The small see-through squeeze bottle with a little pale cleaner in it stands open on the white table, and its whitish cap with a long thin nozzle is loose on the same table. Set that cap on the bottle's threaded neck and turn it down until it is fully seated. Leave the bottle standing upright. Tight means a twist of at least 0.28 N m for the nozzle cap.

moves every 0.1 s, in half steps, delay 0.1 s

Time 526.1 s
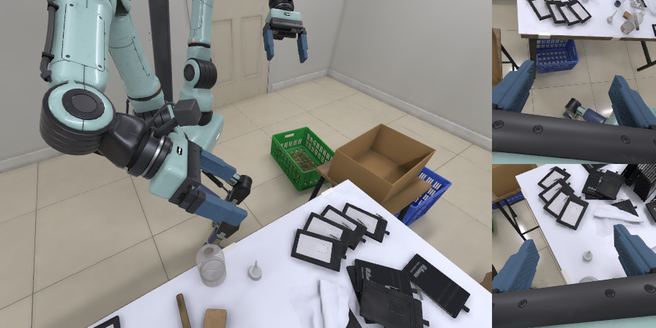C542 R496572315576565507519488403094e435509380 L529555425510565425405484474094e464515514

hold
R502502498494496504500 L495504490496502498500
R504506496481490509500 L486512473490504495500
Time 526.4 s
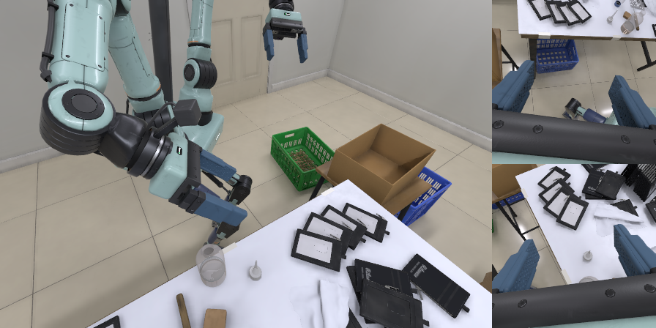C542 R496572315576565507519488403094e435509380 L529555425510565424405484474094e464515514

R510514493465480518500 L470526442481510489500
R515522491446470527500 L455538413471516484500
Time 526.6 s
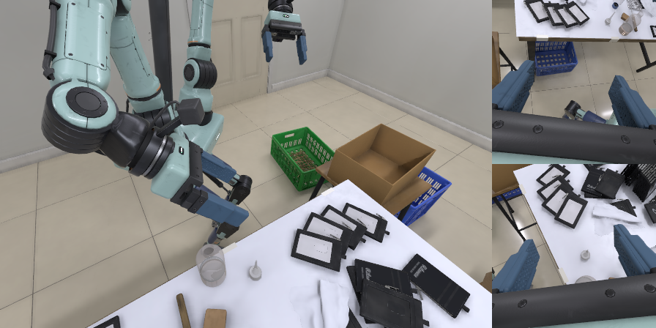C542 R496572314574567505522483404094e436509380 L528556422510563423404485476094e464515514

R515528489440462532500 L446546396467518482500
R515528489440458534500 L444546396467516482500
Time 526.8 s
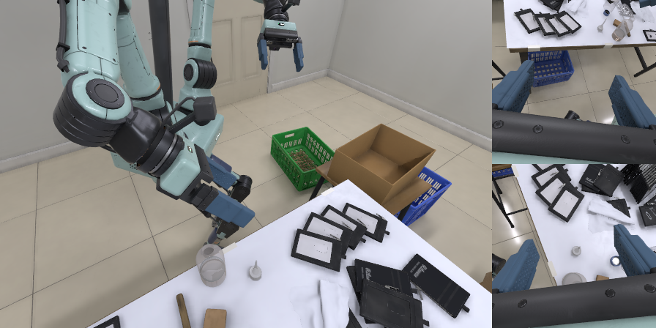C542 R497574314568573501532471410094e435508381 L524559415508555417402488482094e465515514

R513528489446456535500 L446546402471514484500
R513526489450458533500 L450544409475512486500
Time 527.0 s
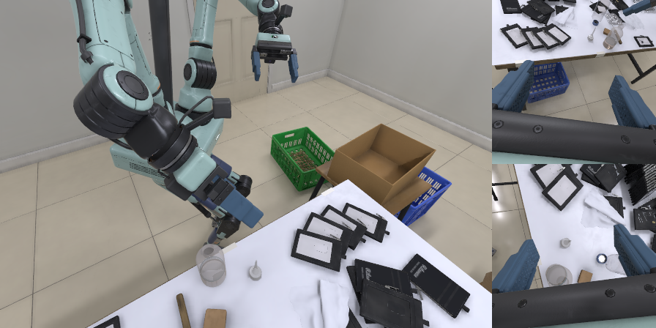C542 R499577313560580496546461421094e436508382 L519563406507547412401491488094e468516514

R511524491456458531500 L451544413479512489500
R511524491458458531460 L453542417481510489500
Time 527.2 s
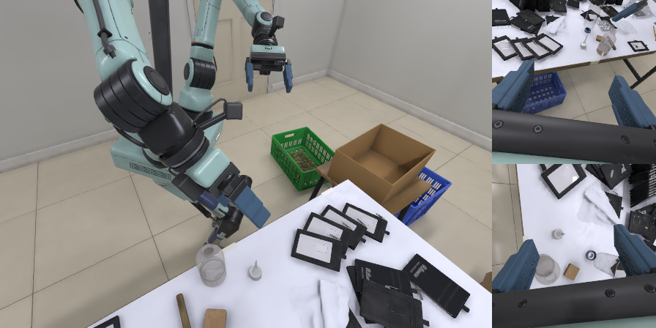C542 R500579312552585490563455437094e437508381 L514567397504539408400494493094e475515509

R509526491460452534460 L451546411485508489500
R511530491458446537460 L446552400487506491500
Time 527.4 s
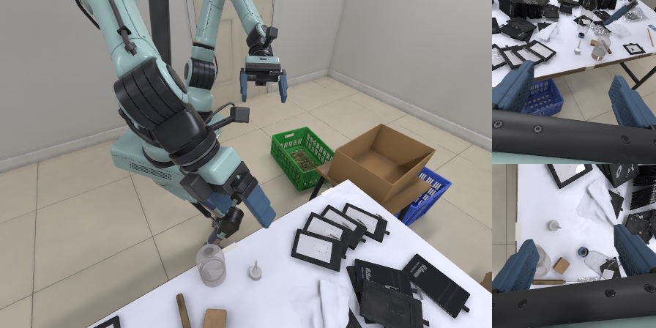C542 R501581311545588486574455451094e437508381 L510571390503534406400497496094e478514503

R511534491457438539500 L441558388488504493500e535486362
R511536491457432541500 L437566380
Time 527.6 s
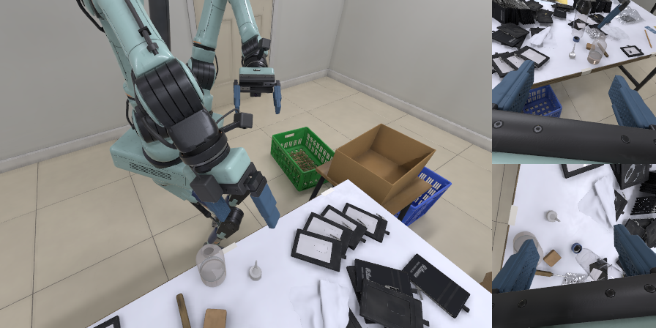C542 R501583310539590483583457465094e438509380 L506574383502532405400498498094e480513498

R508538493461426542463 L436568376
R506538494465422540500 L436568374
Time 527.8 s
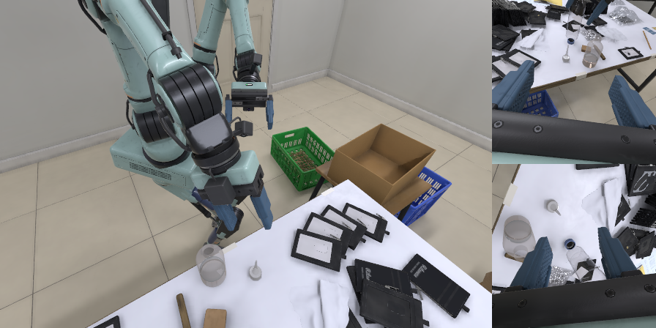C542 R502587309530593478594468493052e440509378 L499582371501530405400499498094e483512478

R506540494470420538500 L434570372
R506540494472418534500 L434570372
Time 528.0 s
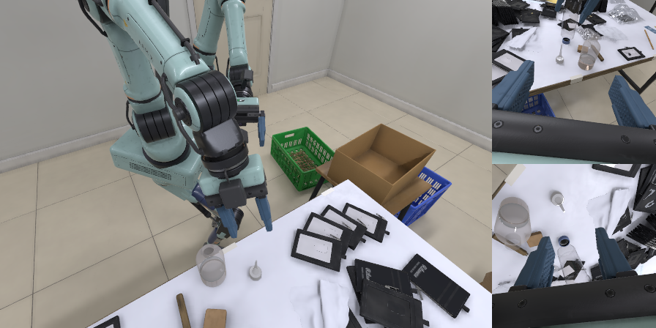C542 R503590309526594477597477512052e441509377 L495586363501530405400499498094e483513471

R506540496476422531500 L438568376
R504536498480426525500 L443564384
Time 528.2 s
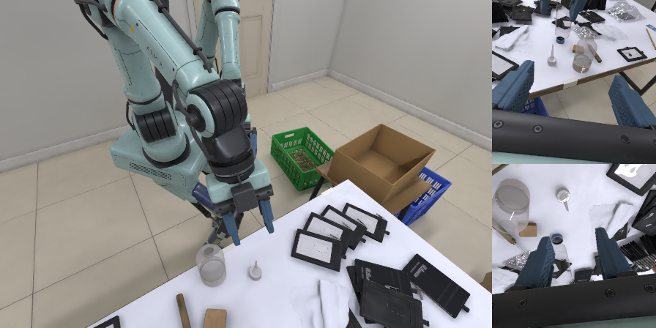C542 R503594309521594474591491541052e442510373 L488594350501530405400500498094e480517451

R502530500485438519500 L456554403
R500522500489452513500 L471542426
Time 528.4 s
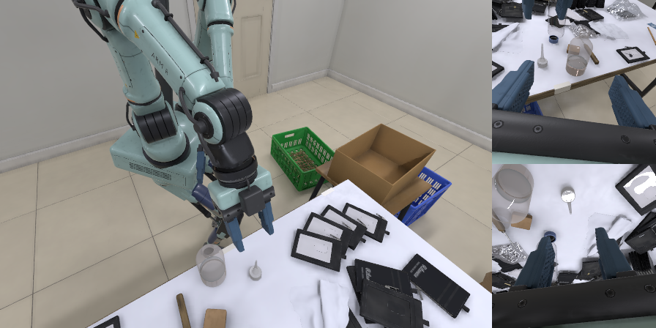C542 R504596308520594474584497555052e442511372 L485598343502530405400500498094e478519446

R500514500494468508500 L483526451
R500508500496484504500
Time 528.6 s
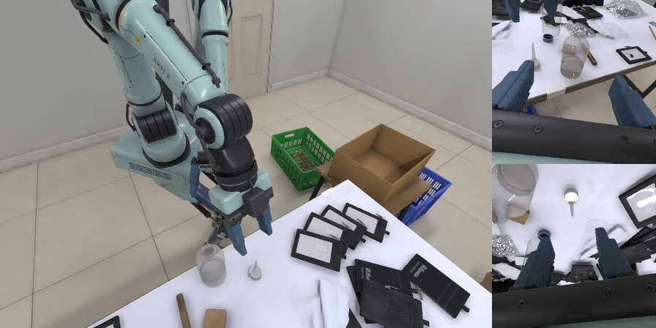C542 R504598308520594474575502566052e442511371 L482601337502530405400500498094e476522438

hold
L500500498
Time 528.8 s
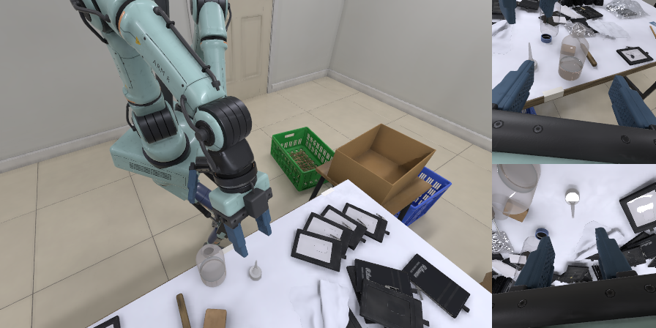C542 R504599308521594474572503569052e442511371 L482602335502529404400500498094e475524435

R500500502500500500500
hold
R500504500502498502500 L500500498
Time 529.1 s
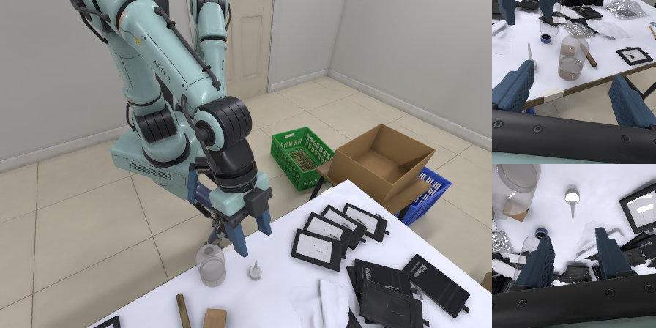C542 R504599309521594474572504569052e442511371 L482602335502529404400499498094e475524434

R504520496508490506500 L500506492500500498500
R507542490513480515500 L501514482
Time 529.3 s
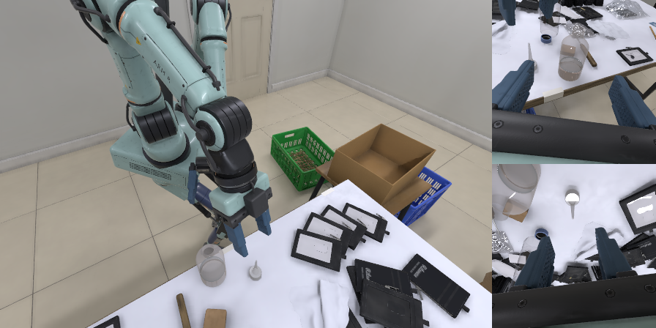C542 R504599309520594474571504570052e442511371 L482602335502529404400499498094e475524434

R511572485517472519500 L500526468
R513594483519470521500 L500534460
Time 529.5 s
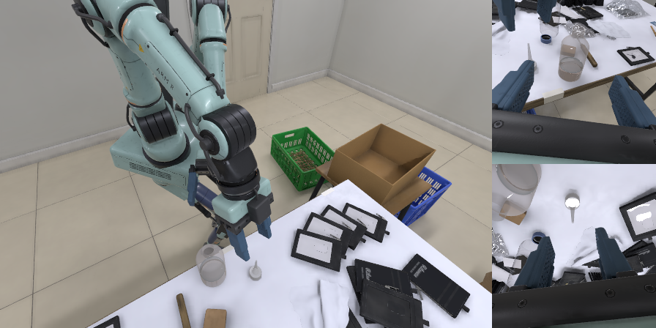C542 R505604307517597481565504576052e446514364 L482604332502529404400500498094e475526432

R509606489519468521500 L501538454
R502604496519468523500 L501538452
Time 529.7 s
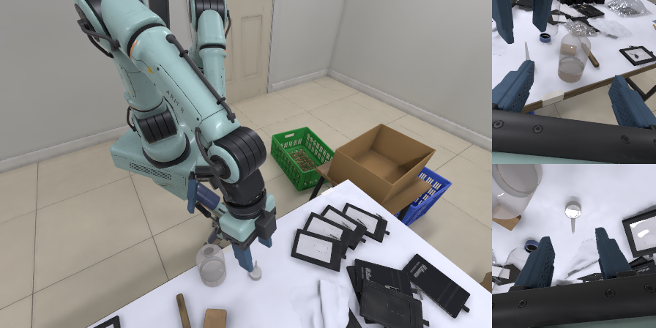C542 R506613306512599488558503581052e450518357 L482607329502529404400500498094e475529428

R496590502519468523500 L501536454
R496574504519470521500 L501534458
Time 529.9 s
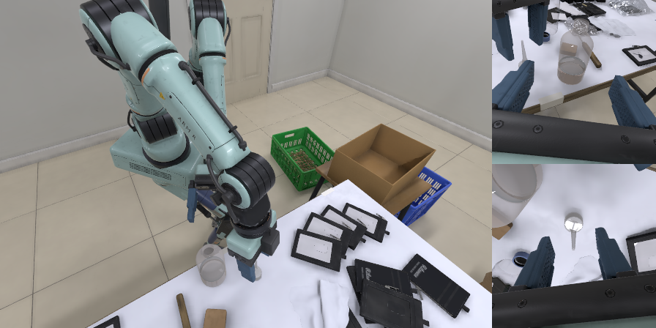C542 R505619306508599493552502586052e452520354 L482610326502529404400500498094e475531426

R496556504513478515500 L500528466
R498540502 L499520476
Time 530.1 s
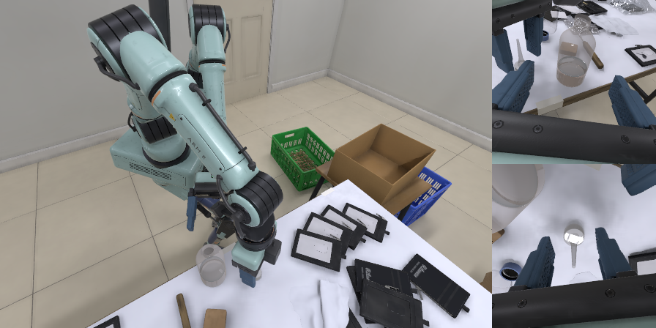C542 R505626306501600500543500590052e457527347 L482613321502529404400500498094e475536422

R500522502 L499510486
hold
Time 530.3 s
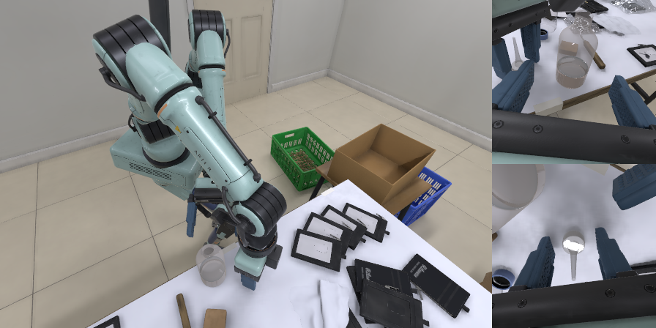C542 R505629307500600500541500591052e458528346 L482614320502529404400500498094e474537420

hold
R500500500500500500460 L500500500
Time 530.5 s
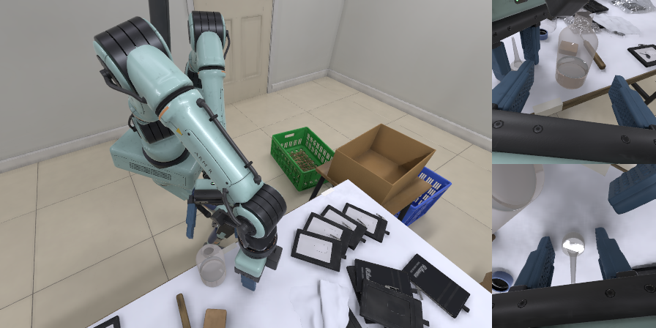C542 R505629307500600500541500591052e458528346 L482614320502529404400500498094e474537420

R500500500500500500460
R500500500500500500460
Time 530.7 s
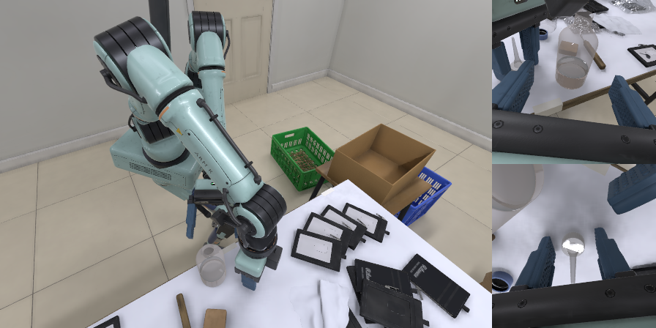C542 R505629307500600500541500591035e458528346 L482614320502529404400500498094e474537420

R500500500500500500473
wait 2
R500484500
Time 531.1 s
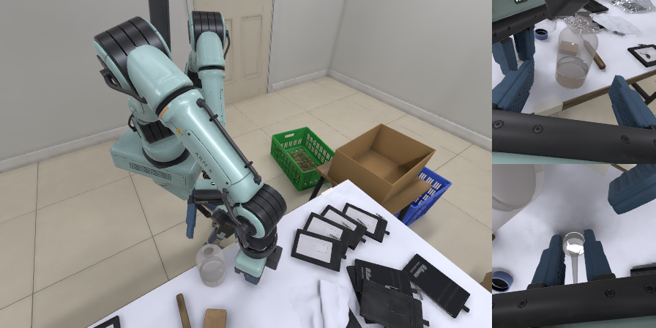C542 R505629307500600500541500591026e458528346 L482614320502529404400500498094e474537420

R500466500500498500500
R500438498500482500500 L500504492
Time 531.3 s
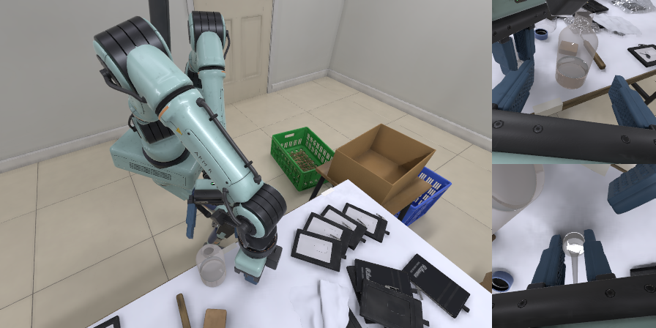C542 R505627307500600500541500591026e457527347 L482614320502529404400500498094e474537420

R500418500500458500500 L501508484
R500404498500424500500 L502514474
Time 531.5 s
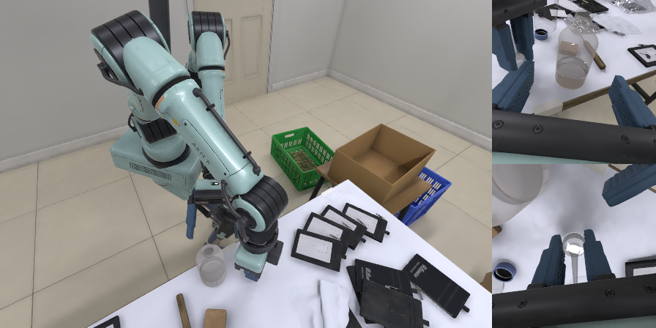C542 R505621306500600500533500594026e456525349 L482615319502529404400500498094e474538420

R500400500500398500500 L502516466
R496400500500380500500 L500518460
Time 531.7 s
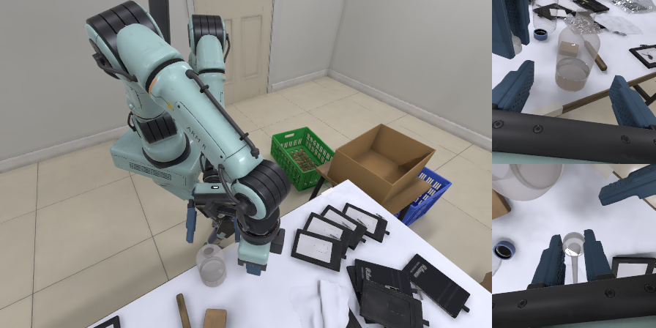C542 R505615306500600500515500599026e455524350 L482616317502529404400500498094e474539419

R490402499500374500500 L501518458500500500486e490532473
R470412500500370500500 L501516456
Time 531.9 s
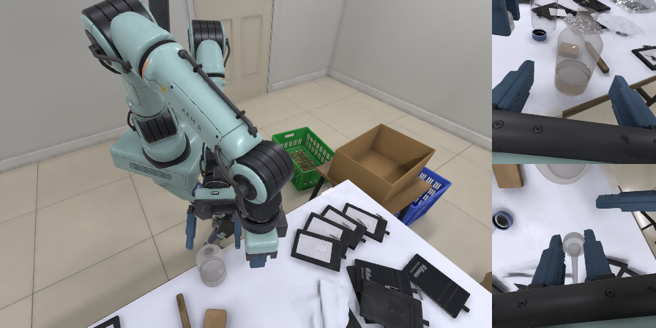C542 R505607306500600500481500598026e453522353 L482617313502529404400500498092e474541417

R450426499500370500500 L501514456
R428452498500370500500 L501510456
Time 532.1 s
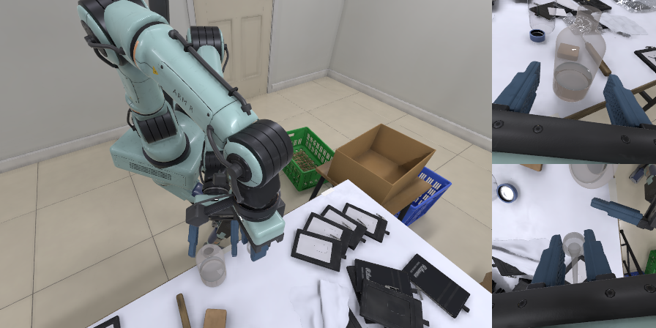C542 R501598306500600500439500579026e450518357 L482619309502529404400500498080e473545414

R414474497500370500500 L501510456
R412494497500370500500 L502506460
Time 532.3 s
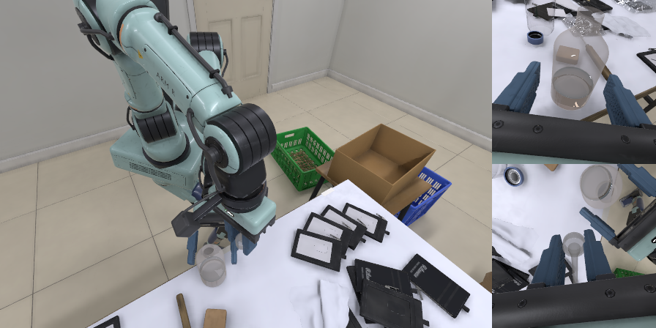C542 R496595306500600500419500559026e449517359 L482619306502529404400500498080e473547413

R422504497500374500500 L502506466500500500488
R442506498500394500500 L502504474
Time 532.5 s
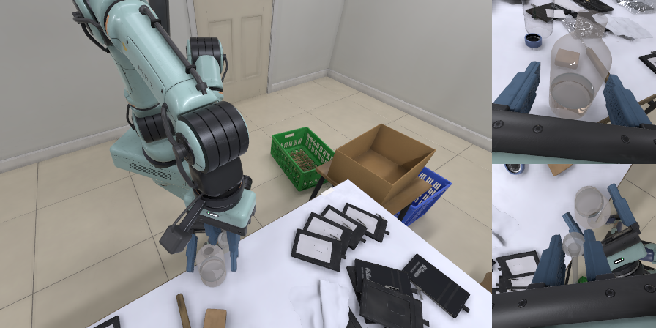C542 R487595306500600500402500517026e445514364 L482620302502529404400500498078e473550411

R458506499500420502500 L501504482500500500460
R478502499500452500500 L501502488500500500460
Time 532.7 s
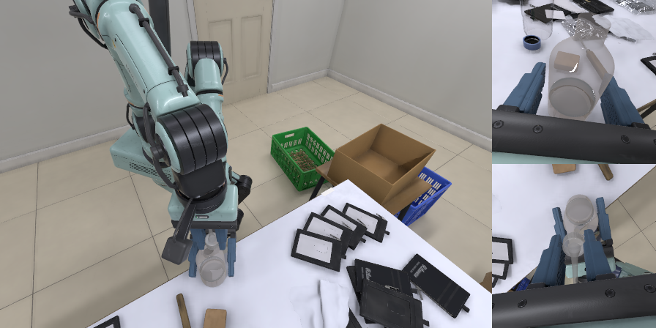C542 R483595306500600500400500491026e444513366 L482620300502529404400500498057e473552410

R490502499 L500502496500500500490
L500502498500500500490
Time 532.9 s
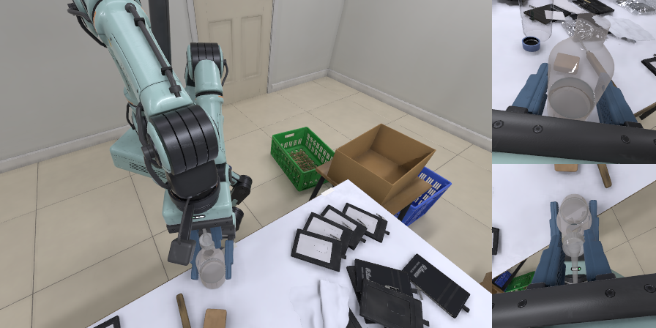C542 R482595306500600500402500481026e444513366 L482620299502529404400500498057e473552410

L500502500500500500490
hold
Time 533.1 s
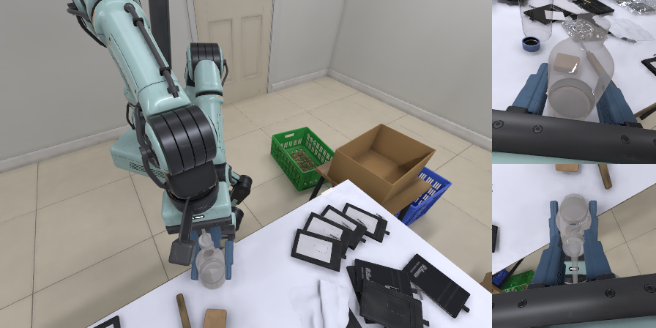C542 R482595306500600500402500481026e444513366 L482620299502529404400500498057e473552410

hold
hold
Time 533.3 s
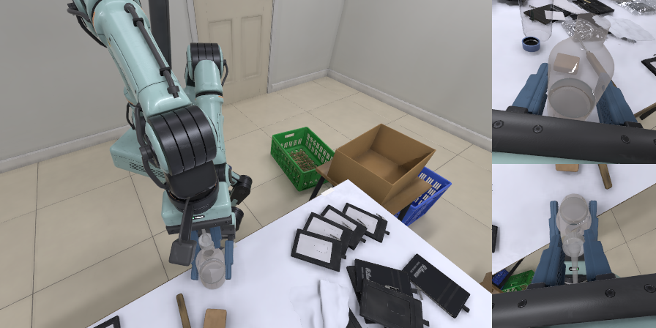C542 R482595306500600500402500481026e444513366 L482620299502529404400500498057e473552410

hold
R500510494
